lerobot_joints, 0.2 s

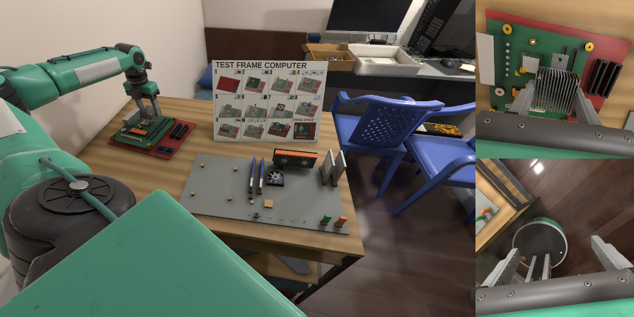R joints 113 56 -91 124 -69 98 -111, 441 -235 284, 0 0 -100, 0 -100 0, 110. L joints 63 94 -70 79 94 -83 8, 422 762 101, 1 -1 -100, 39 -92 1, 57. Torso joints 603. Base. Head 40 47. Camera 115 53 574, 52 44 -73, 64 -77 0
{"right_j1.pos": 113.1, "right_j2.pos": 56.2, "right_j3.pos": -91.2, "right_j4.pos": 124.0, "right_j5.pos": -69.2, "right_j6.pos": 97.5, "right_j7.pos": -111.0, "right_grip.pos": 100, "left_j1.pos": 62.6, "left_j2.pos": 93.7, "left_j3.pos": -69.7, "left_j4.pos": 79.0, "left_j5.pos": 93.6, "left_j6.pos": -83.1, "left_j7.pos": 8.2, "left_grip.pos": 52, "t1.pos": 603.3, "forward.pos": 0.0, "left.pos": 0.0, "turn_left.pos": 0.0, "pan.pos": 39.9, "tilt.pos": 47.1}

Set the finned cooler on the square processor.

{"right_j1.pos": 113.1, "right_j2.pos": 56.3, "right_j3.pos": -91.2, "right_j4.pos": 124.0, "right_j5.pos": -69.2, "right_j6.pos": 97.6, "right_j7.pos": -111.1, "right_grip.pos": 100, "left_j1.pos": 62.0, "left_j2.pos": 91.7, "left_j3.pos": -69.1, "left_j4.pos": 70.6, "left_j5.pos": 93.2, "left_j6.pos": -83.6, "left_j7.pos": 0.8, "left_grip.pos": 43, "t1.pos": 603.3, "forward.pos": 0.0, "left.pos": 0.1, "turn_left.pos": 0.0, "pan.pos": 39.9, "tilt.pos": 47.1}
